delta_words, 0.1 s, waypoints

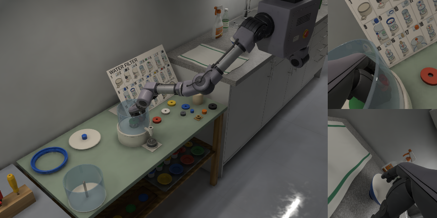R 577 930 2194, 6 95 31, -69 -18 70, 96, tips 15 -12 123, 26 105 124, 5 106 125, -16 106 122, -40 102 103. L -164 1141 1561, 15 99 9, 75 -6 -66, 21, tips 16 -29 124, 22 -64 125, 5 -65 125, -12 -43 56, -28 -40 51. Base. Camera 1245, -2 57 82, 100 3 0

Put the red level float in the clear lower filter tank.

R up 1 tipright 1 L up 30 open 11t499506500i500494500m500494500r500501504l501502503 B500500500
